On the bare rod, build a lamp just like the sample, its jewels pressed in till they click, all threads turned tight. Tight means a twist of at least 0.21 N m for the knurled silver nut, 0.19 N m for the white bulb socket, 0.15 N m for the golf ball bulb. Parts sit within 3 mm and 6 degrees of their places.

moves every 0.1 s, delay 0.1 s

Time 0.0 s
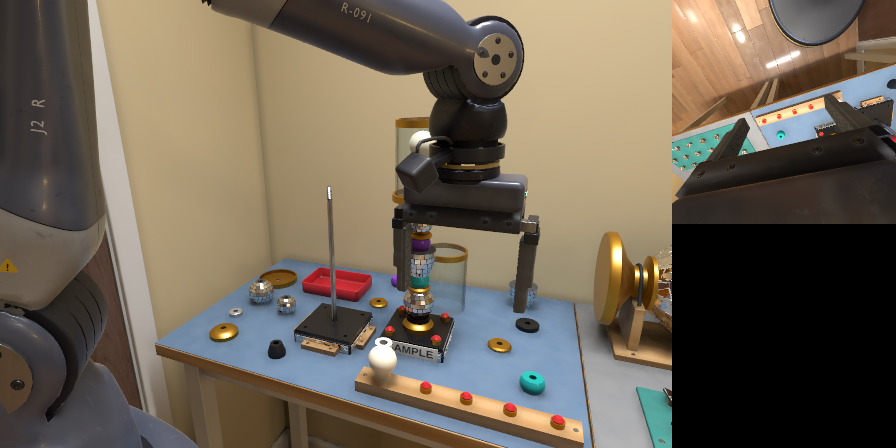C517 R531552353499600500411499546110e458457333

hold
B504497500
B513489500
B522480500
B524478500
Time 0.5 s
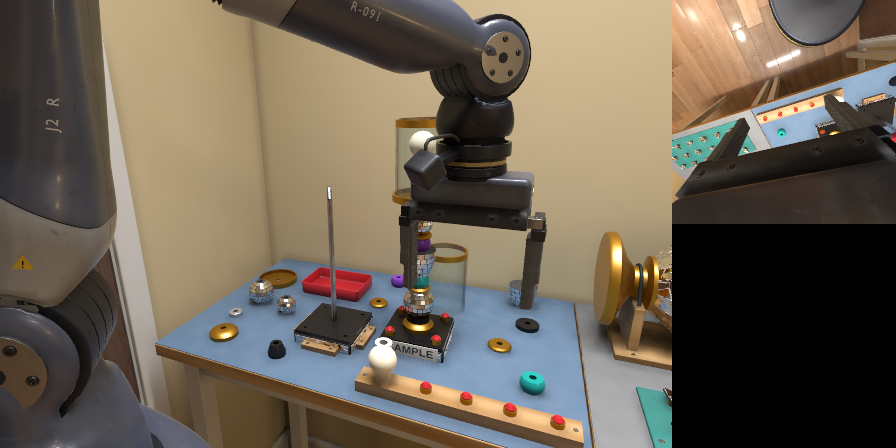C517 R537552355499600500411499546110e464457336

B518484500
hold
hold
hold
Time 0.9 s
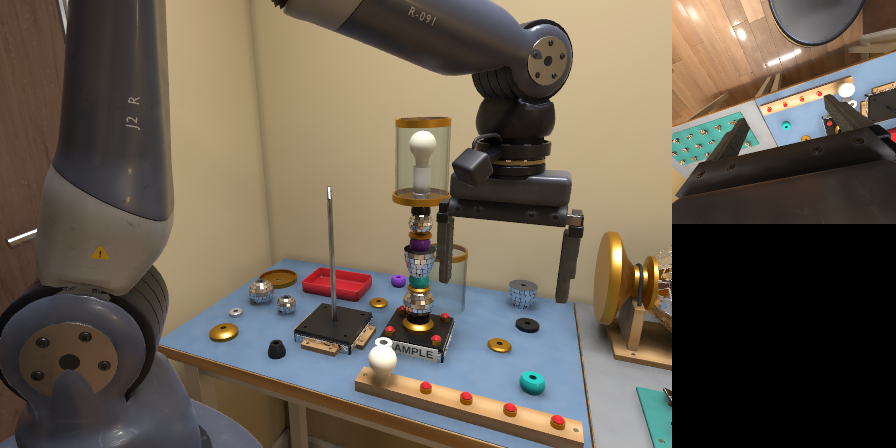C517 R543552358499600500411499546110e470457338

hold
hold
R500500500
hold
hold
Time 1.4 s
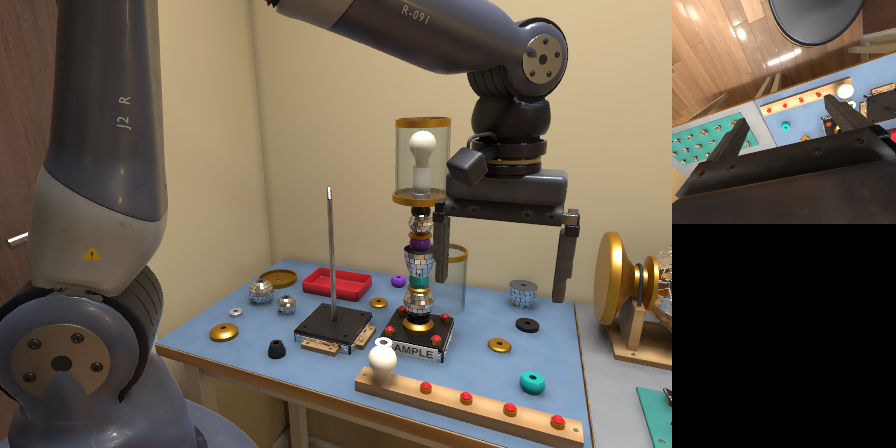C517 R543552358499600500411499546110e470457338

R493489507
R486478516500499499500
R477469526501498498500
R471465534502497499500
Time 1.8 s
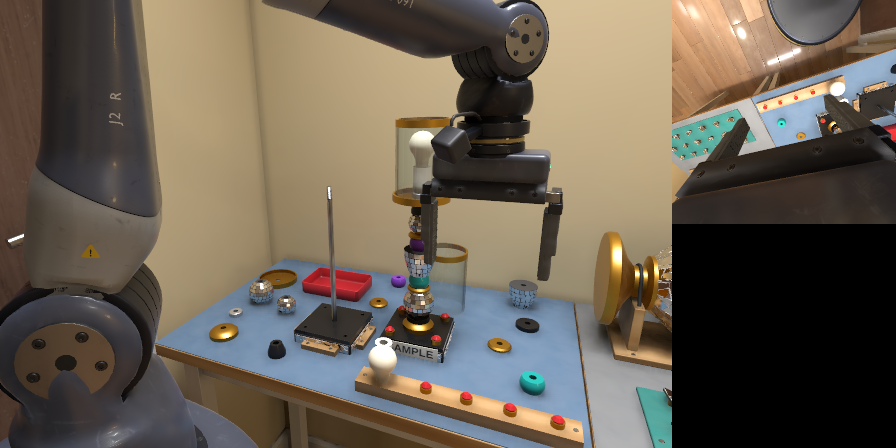C517 R538544364501600501410500544110e463455338

R468463538504497499500
R468462540505498498500
R469464538506499497500
R471468536508499497500
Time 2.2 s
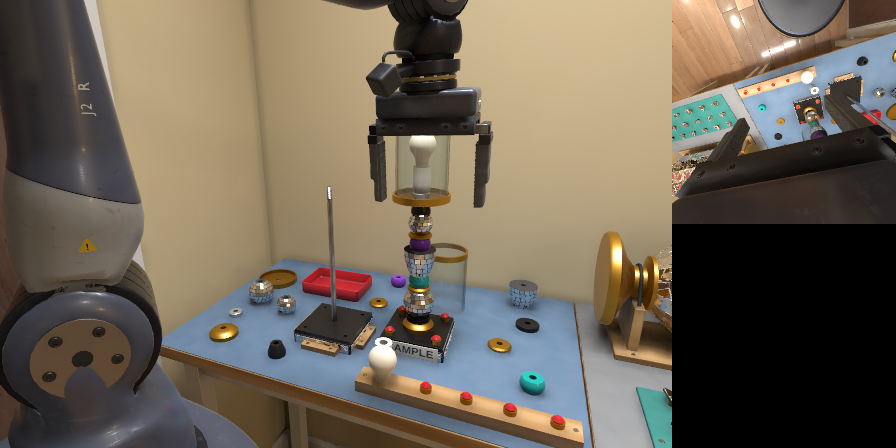C517 R526530379504600506409501541110e453454336

R476475529507499498500
R481480524505500499500
R487487517503500500500
R492492511502500500500
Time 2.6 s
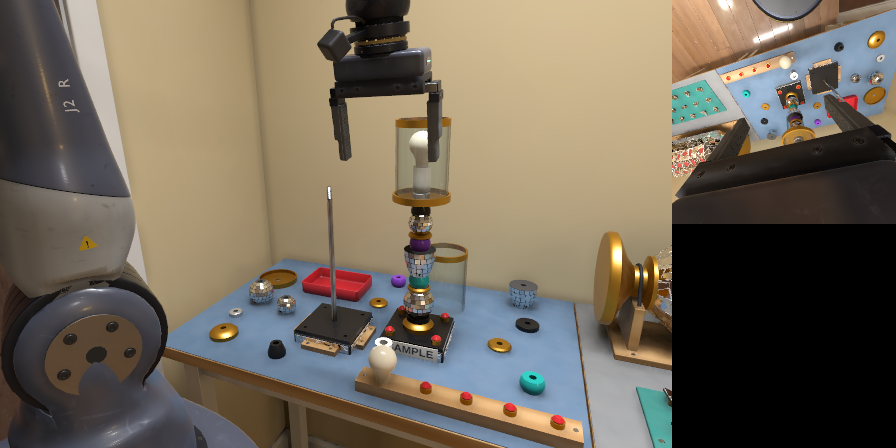C517 R516519392507599514409500541110e446453332

R496497505
hold
hold
hold
R503513502499501500500
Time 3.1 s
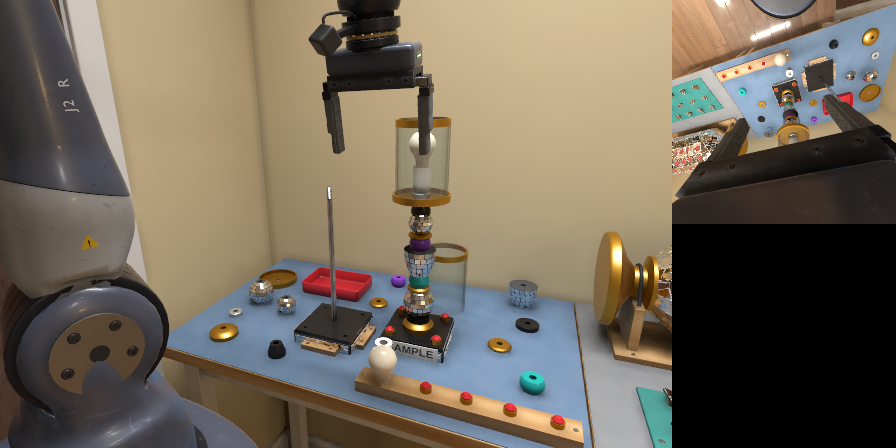C517 R514518394507599515409500541110e445453331

R507529503497503501500
R513543502494508503500
R518552498491512505460
R520556495489514507460
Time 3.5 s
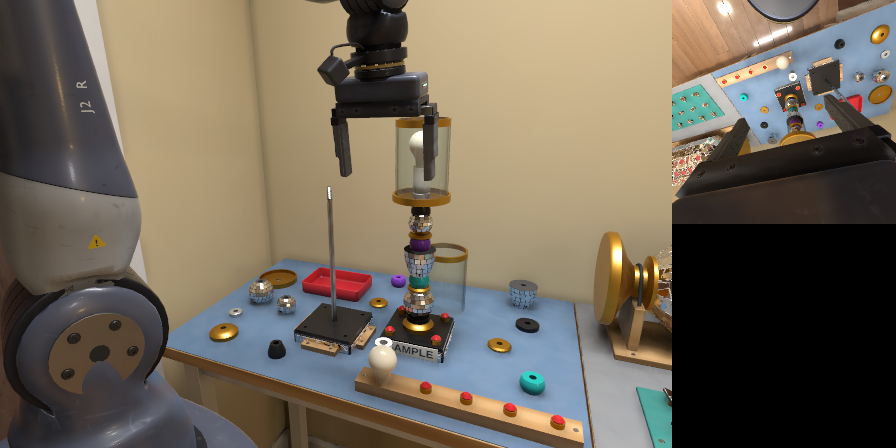C517 R519533394504600508413500549110e455454339

R520557493489516508460
R520555492489517508500
R519553493489516508460
R518553494490515510460
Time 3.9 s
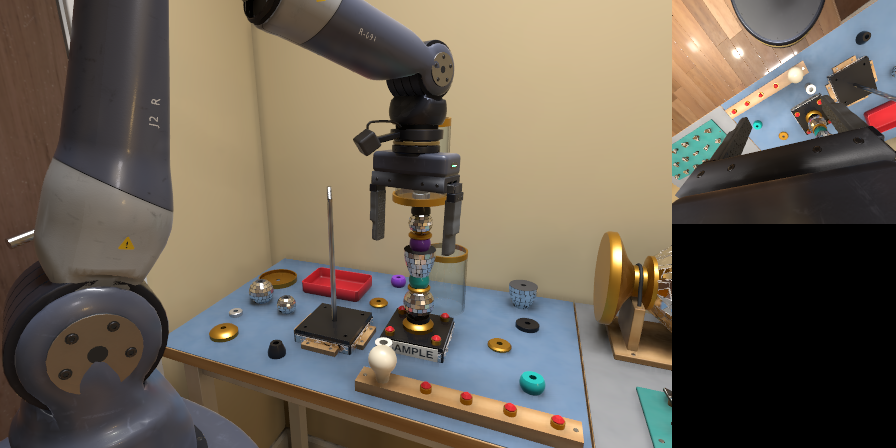C517 R526555392493600493425500566098e470459350

R516552495490513511460
R512549497489510513460
R509545499487507516465
R505535499486504518500
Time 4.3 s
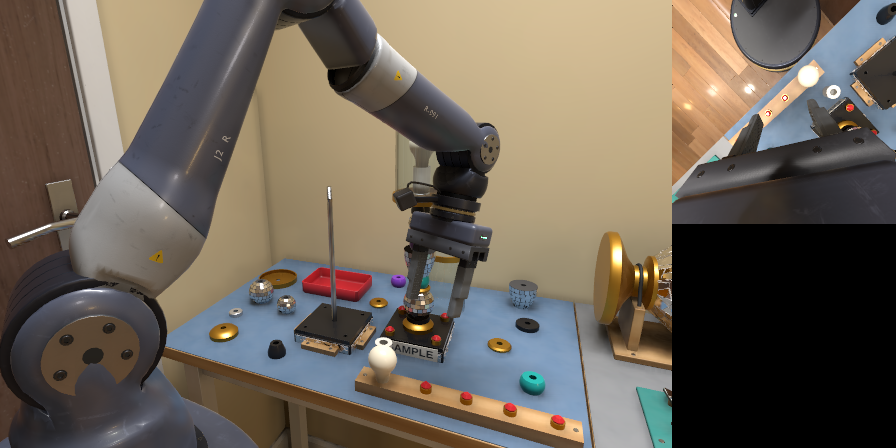C517 R533580390470593478440500580057e497478366

R501527499486503519500
R498520498488503517500
R496516497490503513500
R496514497494502508500
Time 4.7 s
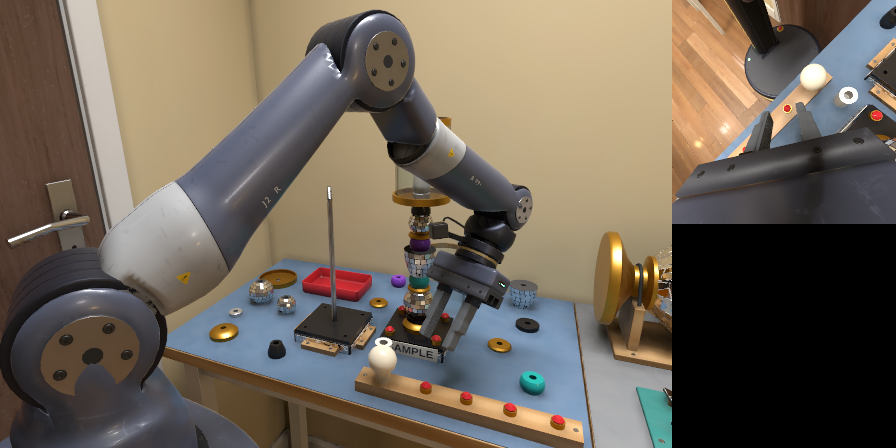C517 R534590389448578465444500583036e509493373

R496513498498501504500
hold
R499502499500500500500
hold
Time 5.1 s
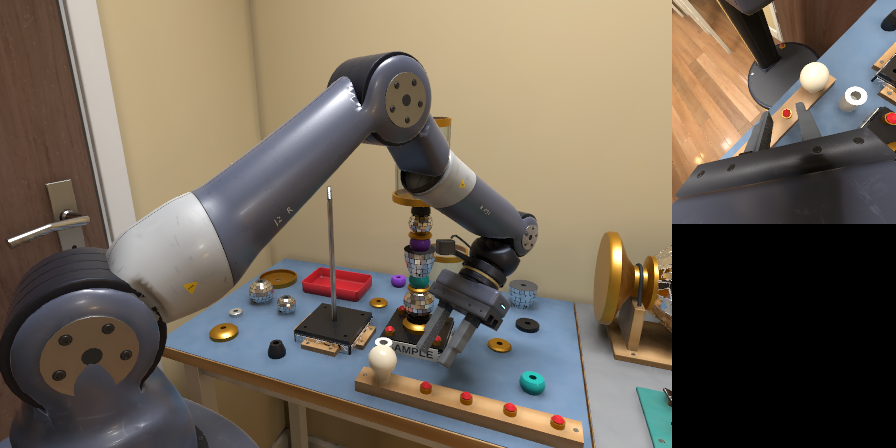C517 R533596389441571462446500584036e513501375

hold
hold
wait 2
R499498499
hold
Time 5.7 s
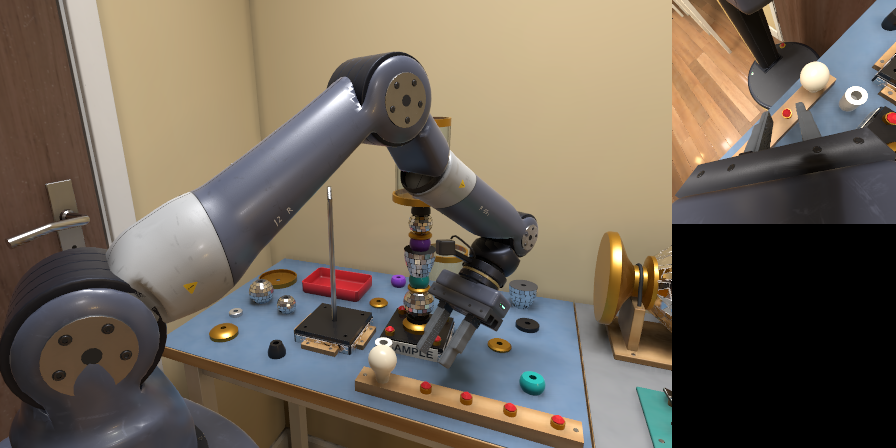C517 R533596389441571462446500584036e512501375

hold
hold
R495508496
R492517493
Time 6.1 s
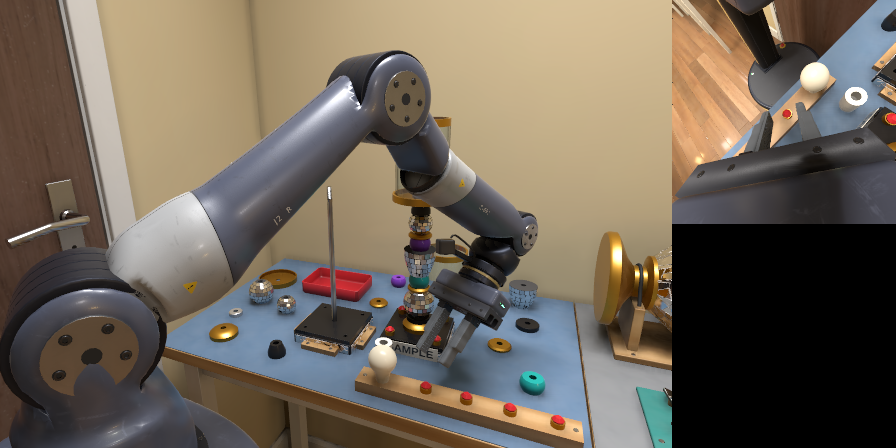C517 R532597388441571462446500584036e512501375

R491521493
R493519494
R496514496
R498510498500500500500
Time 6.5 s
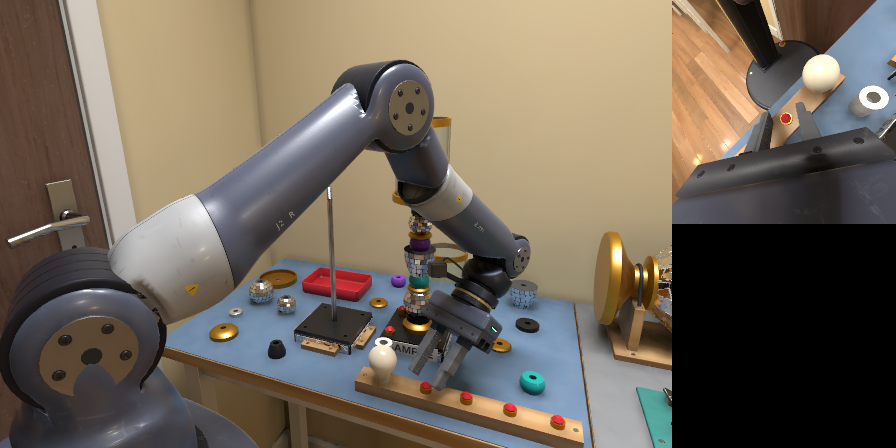C517 R529605386441571462446500584036e514503376

hold
hold
R499499499500500500464
hold
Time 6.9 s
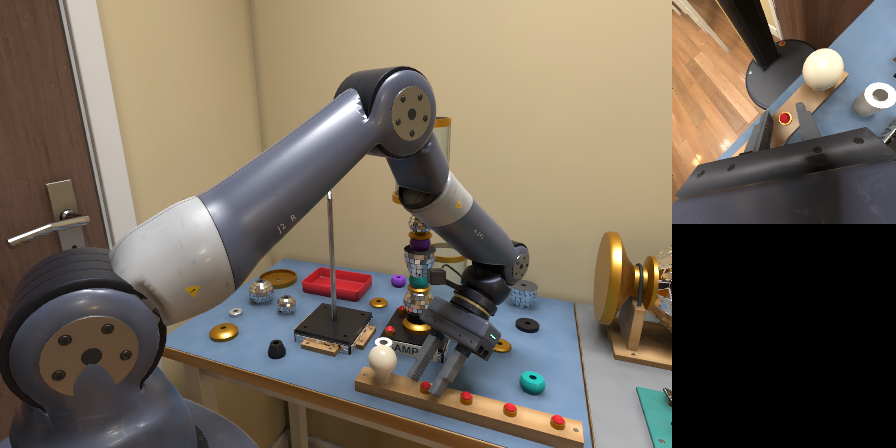C517 R529606386440571461446500584031e514504376

hold
hold
hold
hold
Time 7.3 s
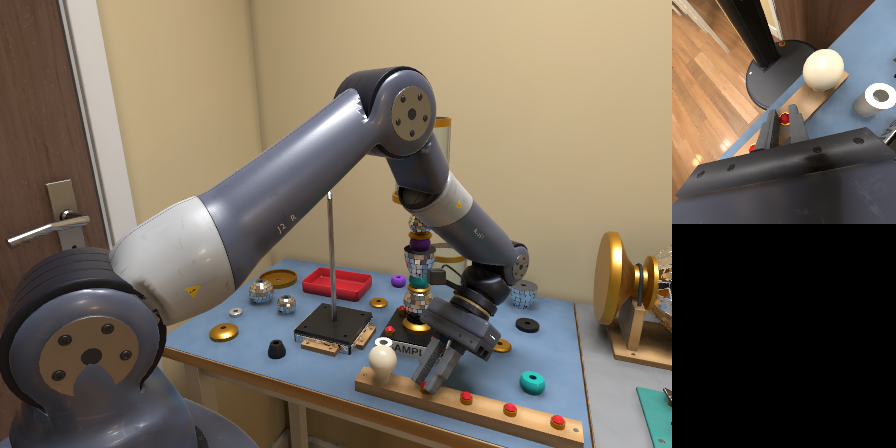C517 R529606386440570461446500584017e514504376

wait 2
R499496499
R497492496500499500500
R491488489500496500500
R484487481500493500500
R474487473500489500500
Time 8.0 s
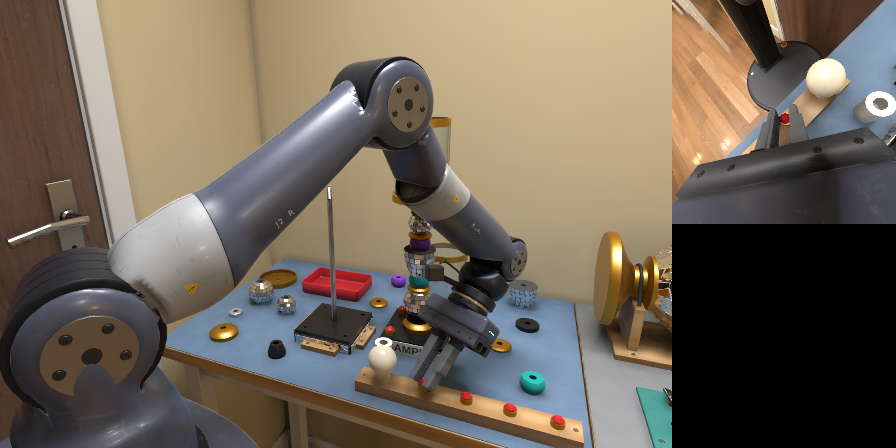C517 R527603384441570460444500583017e513501375

R466488468500485500500
R462490469500482500500
R460492473500479500500
R458494482500476500500
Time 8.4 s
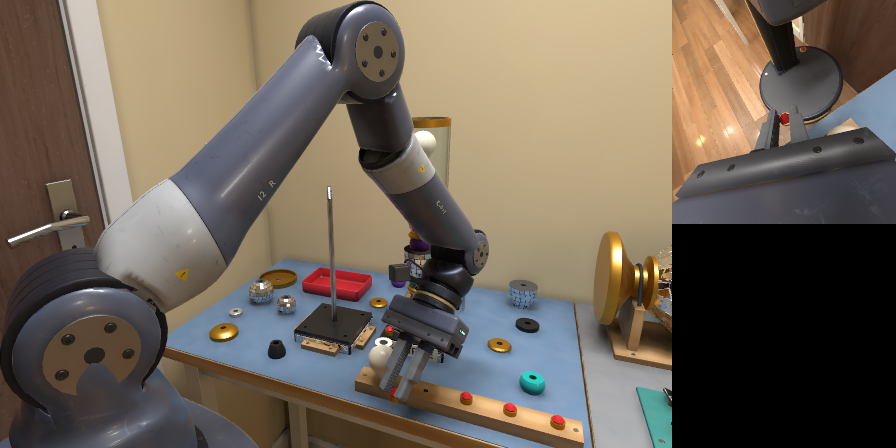C517 R511598370453571447425500566017e500484373

R459495494500475500500
R462497506500473500500
R465498517500471500500
R470499528500471500500
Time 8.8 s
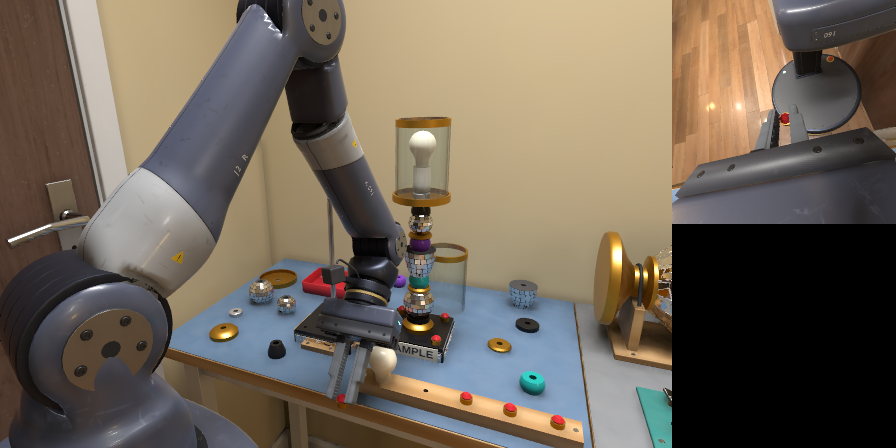C517 R494597369478571433405500531017e482478382

R475500536500471500500
R480500544500471500500
R484500550500472501500
R488500556500473501500
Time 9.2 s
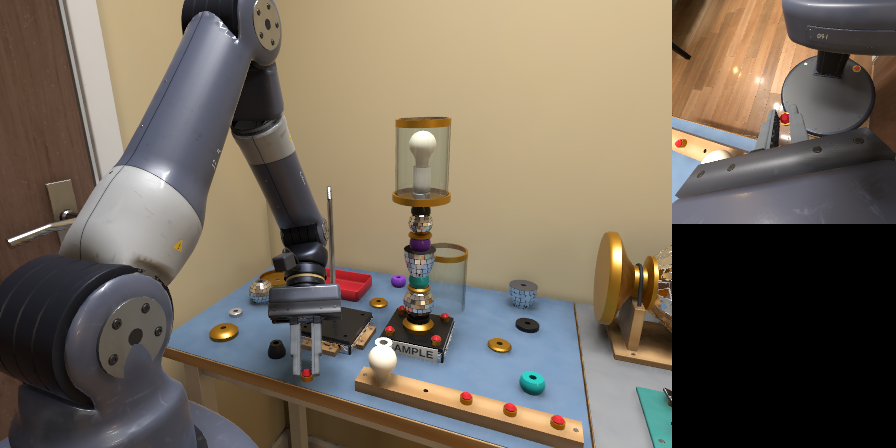C517 R485596386509571430401500487017e465480393

R492500559500475500500
R496500560501479500500
R499500561501482500500
R501499561500485500500
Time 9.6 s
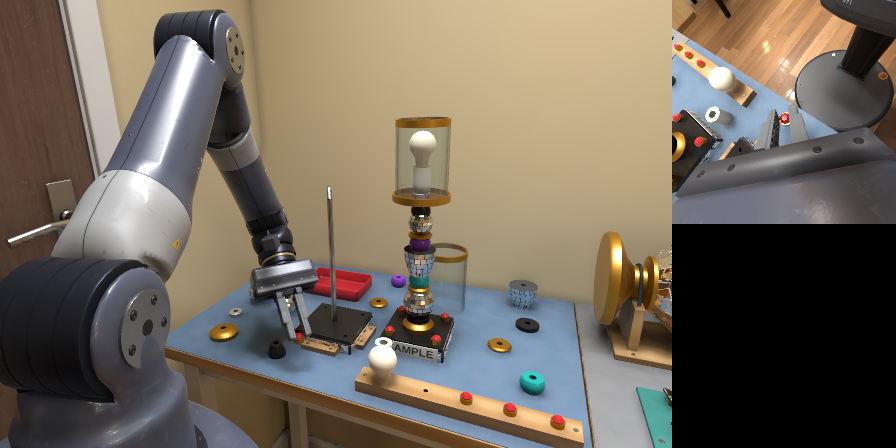C517 R482597412533571437412500453017e455487402

R503499560500487499500
R505501558501489499500
R505502555501491500500
R506503548500493500500
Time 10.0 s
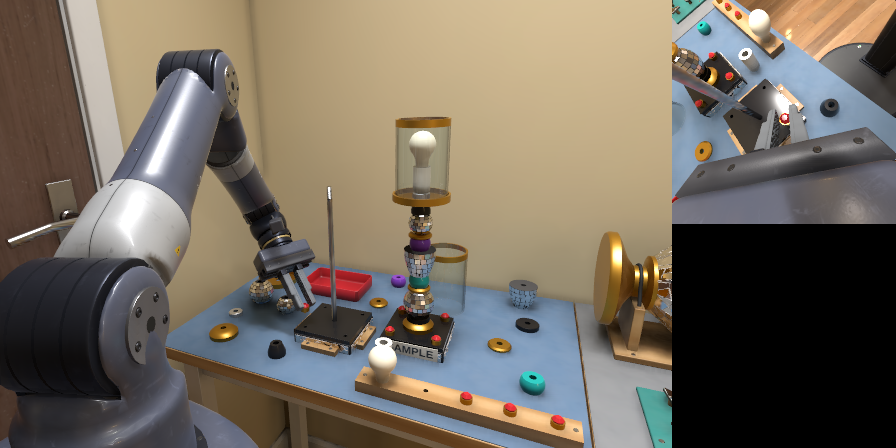C517 R483597439544571445422500438017e452499411

R508505540500495500500
R507507526501497500500
R506507514501498500500
R504505505
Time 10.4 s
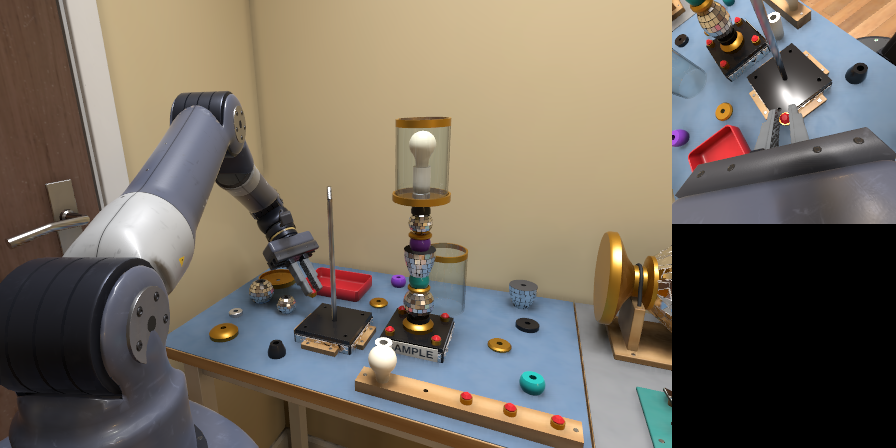C517 R485600454548571448426500432017e452510416

R502503500
hold
hold
R501499499
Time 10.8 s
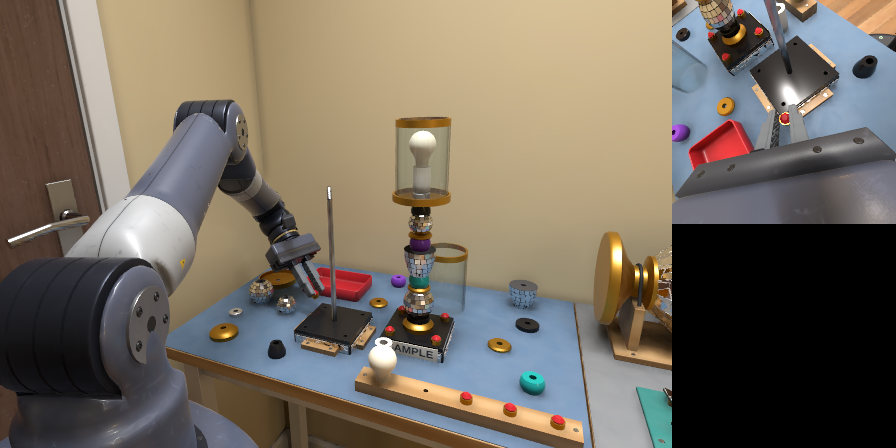C517 R486601455548571448427500432017e452511416

hold
hold
hold
R501500498
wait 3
R507499492
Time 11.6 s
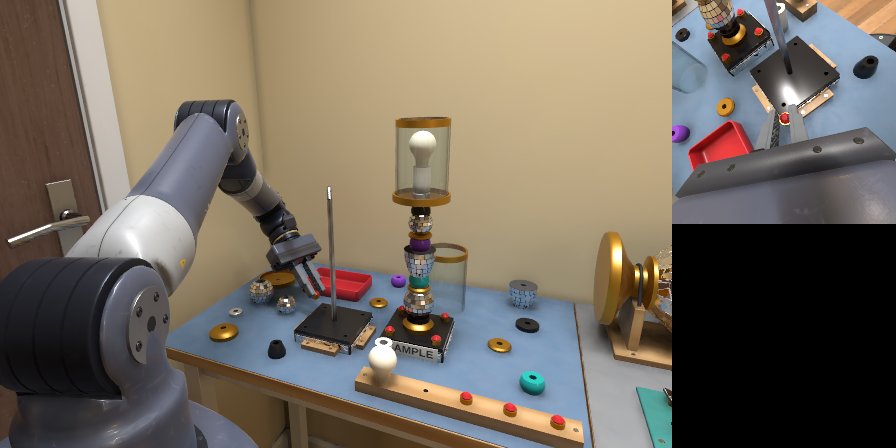C517 R486601455548571448427500432017e453511416

R514500486
R513501486
R508501491
R504502495
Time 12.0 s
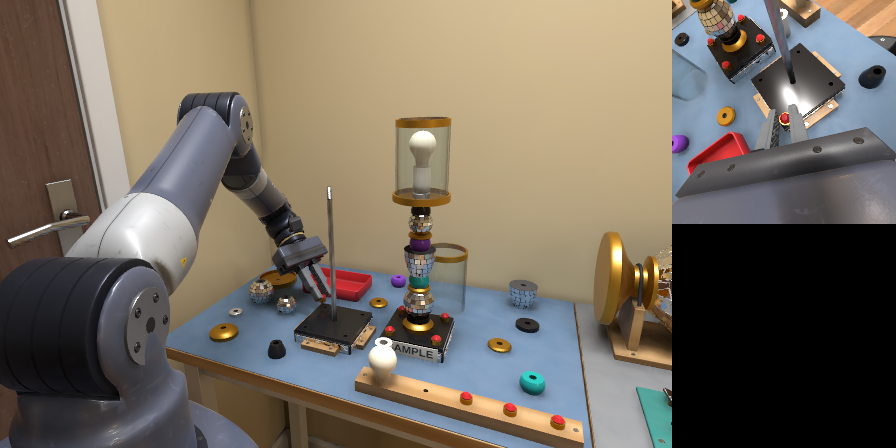C517 R490602451548571448427500432017e455508415

R502502497
R500504498
R500505499
hold
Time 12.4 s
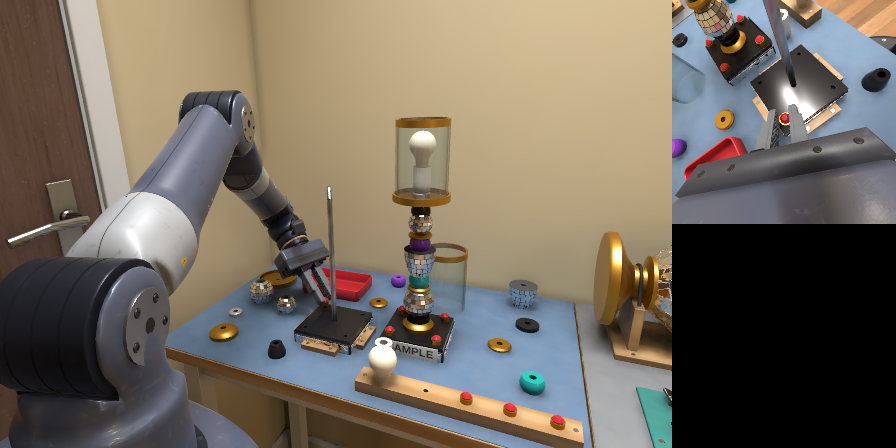C517 R491603450548571448427500432017e455509415

hold
R500499499
hold
R500500499
R500503499
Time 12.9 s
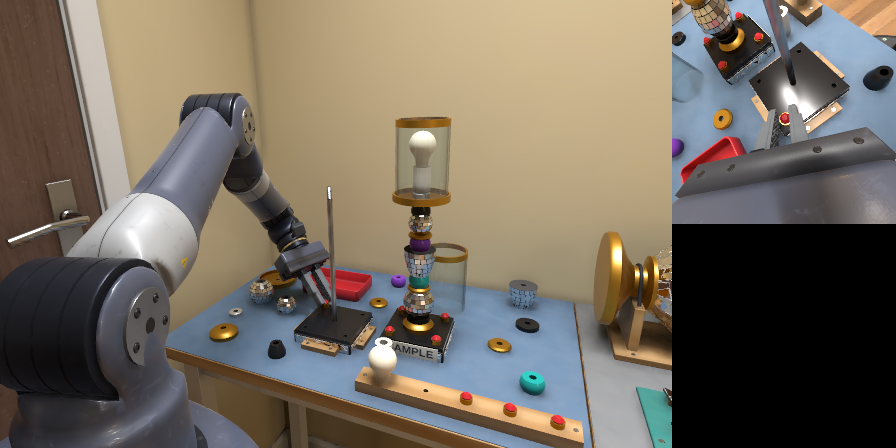C517 R492604450548571448427500432017e455509415

R500506499
R500508499
R500509499
hold
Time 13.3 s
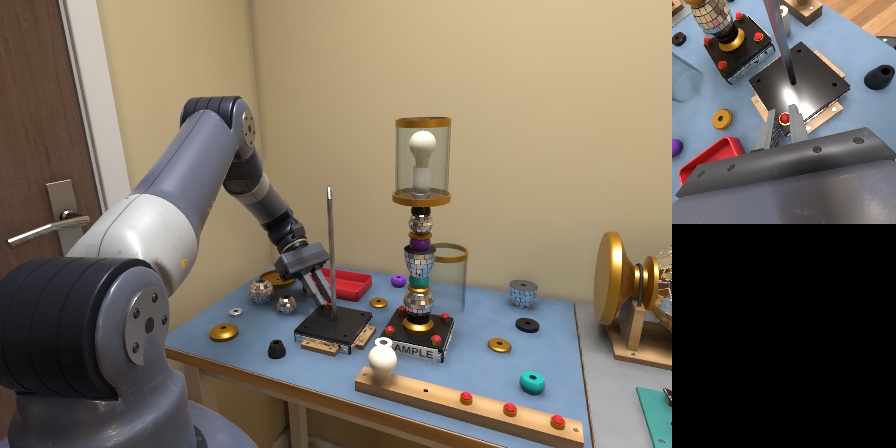C517 R492604450549570448427500432017e455510416

hold
R500507499
R500504499
R500502499
R500501499501500501513
R500500499
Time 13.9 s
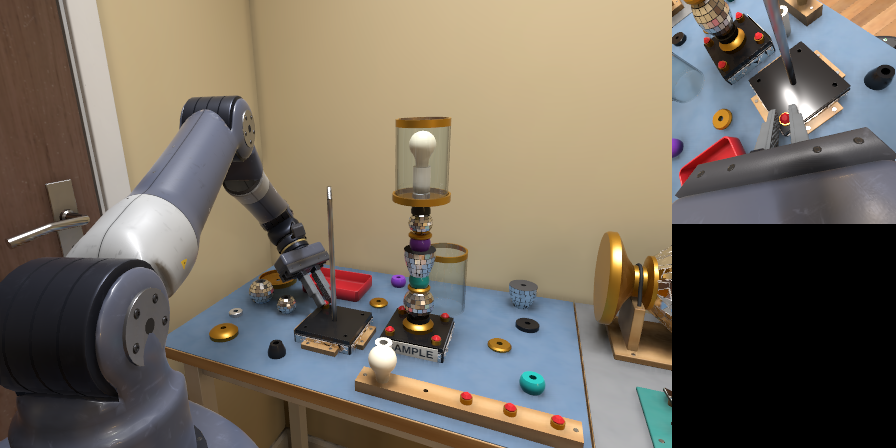C517 R492605450549570448427500432017e455510415

R500499499
hold
hold
hold
R495492501500499500500
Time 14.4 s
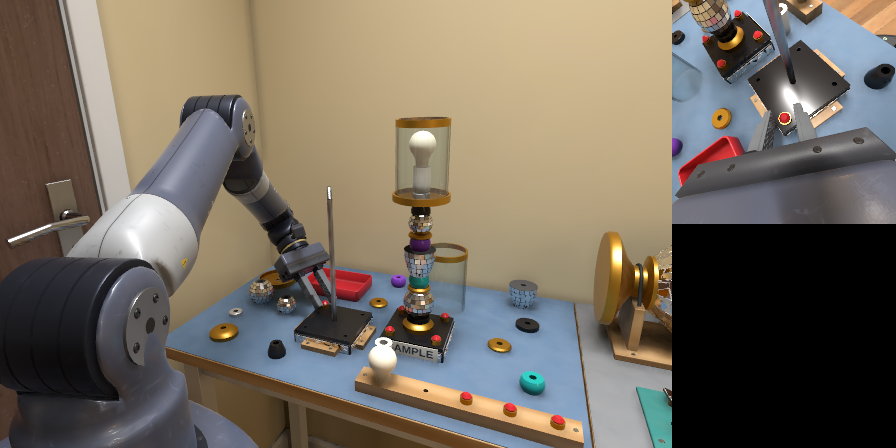C517 R491605450548571448427500432030e455509415

R490485503500498500500
R486481498500496500500
R485480488499494500506
R486480477499491499500
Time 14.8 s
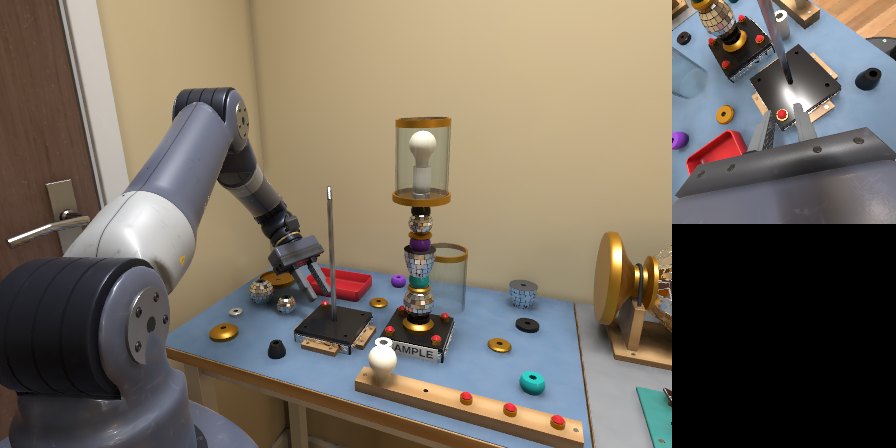C517 R487599450551571450430500429030e451502412

R489482467500488499500
R495485461500486500500
R504488459499486500500
R515491458499486499500
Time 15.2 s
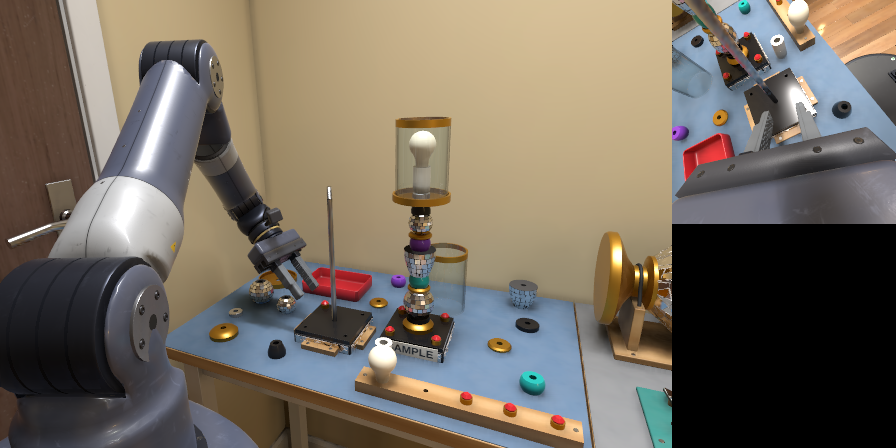C517 R483592438558570459442501419036e447489404

R524492458500486499500
R535493458499486499500
R543494458499486499500
R548495459499487498500
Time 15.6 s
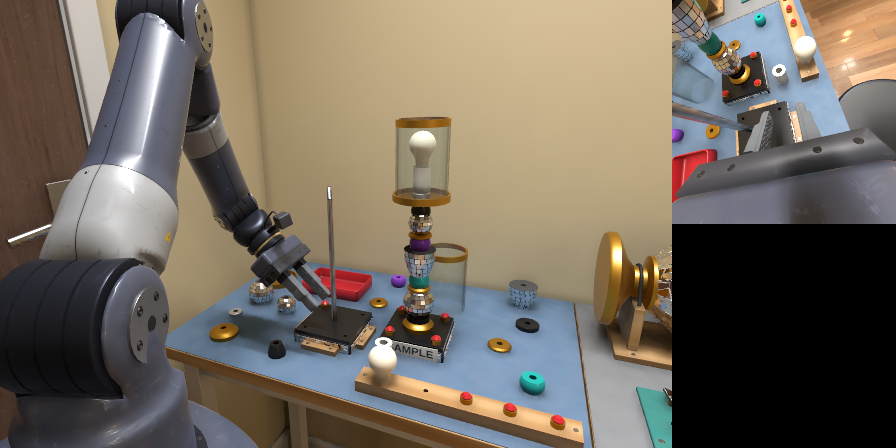C517 R495588418568568474463500407036e452474389

R551495459499487497500
R551497461499488498500
R551498461500488499500
R548502462500488500500
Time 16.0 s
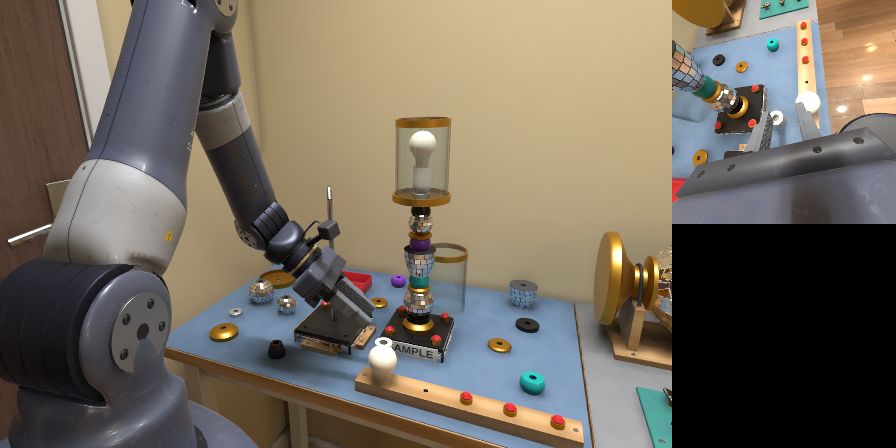C517 R514587402573567485480500402036e462469381

R545505464500489501500
R541509467500489502500
R534512471500490503500
R524513480500493503500
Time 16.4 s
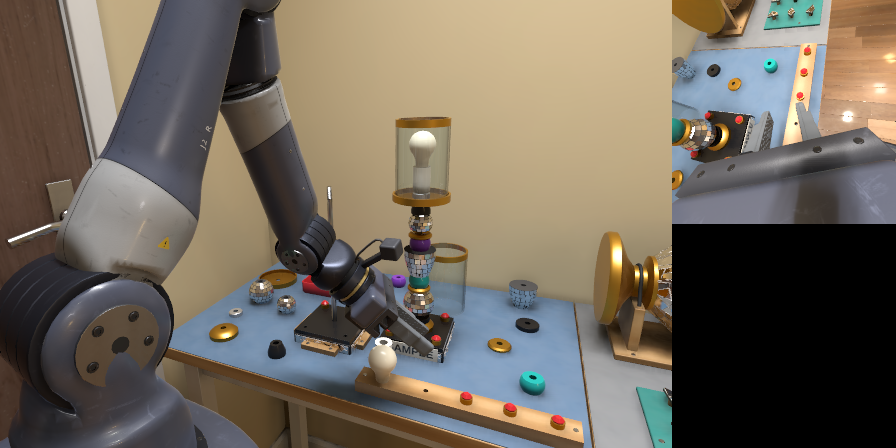C517 R533589386573569498498500400036e476468370

R515512488500496502500
R508509494
R504506498
R502503500
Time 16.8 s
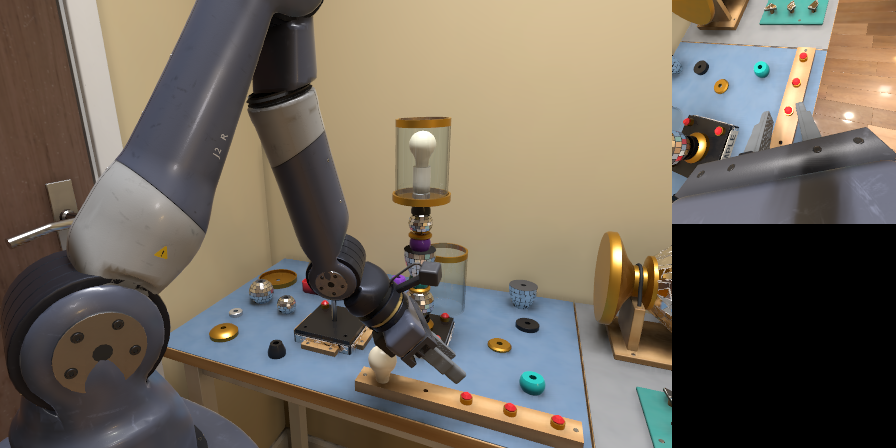C517 R541595380570571504505500400036e486471366

hold
hold
hold
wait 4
R505508500
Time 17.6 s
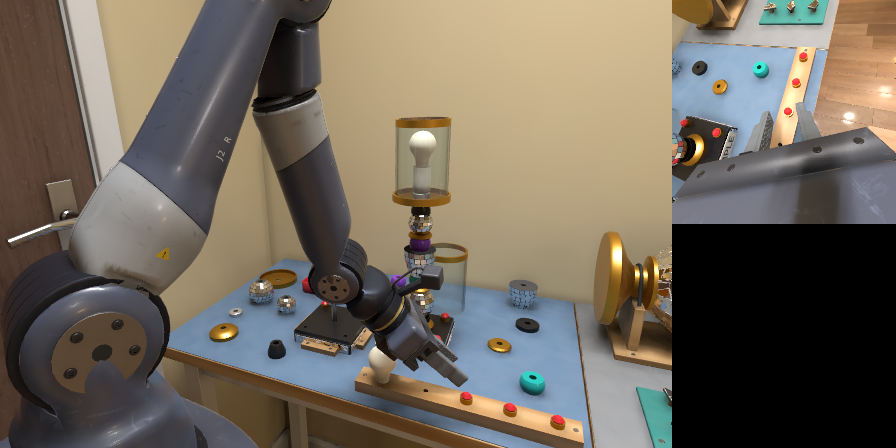C517 R541596380570571504505500400036e487471367

R511517500
R513521500
R510520500
R506516500
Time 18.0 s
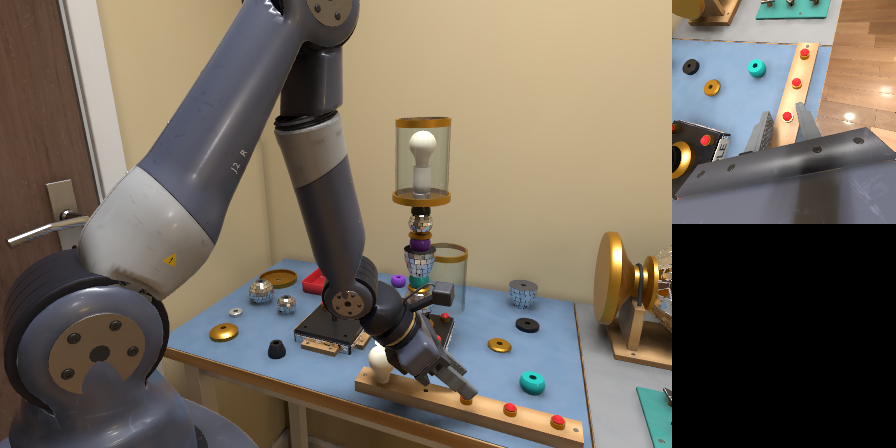C517 R546604380570571503505500400036e495478370

R502510499
R500504499
hold
hold
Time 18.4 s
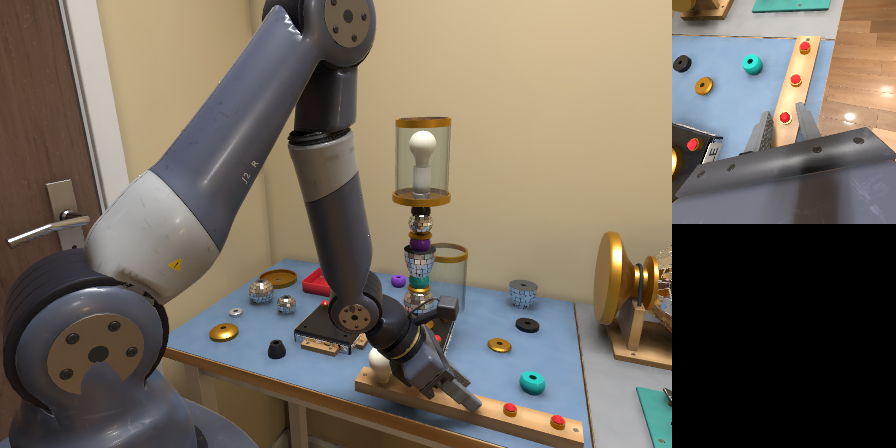C517 R546606380571571504505500400036e497481372

R500499500500500500464
hold
hold
hold
hold
